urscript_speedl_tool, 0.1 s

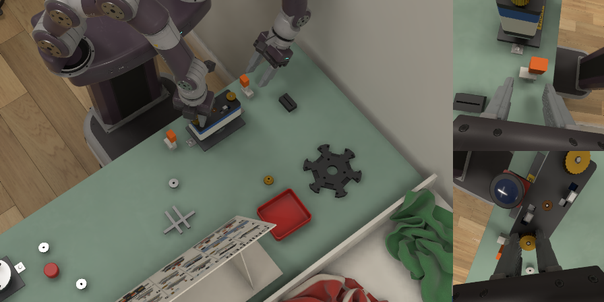R -127 1724 922, 0 100 0, 96 0 -27, 25. L 35 1773 1080, -44 84 -32, -59 0 81, 46. Base. Camera 1833, -3 90 43, 100 3 0

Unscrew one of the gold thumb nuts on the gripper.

speedl(in_tool([0.001, 0.000, 0.000, -0.03, -0.09, -2.25]), a=5) # right
rq_move(204) # right
speedl(in_tool([0.000, 0.000, 0.000, 0.00, 0.00, 0.00]), a=5) # left
rq_move(130) # left
set_base([0.000, 0.000, 0.00])
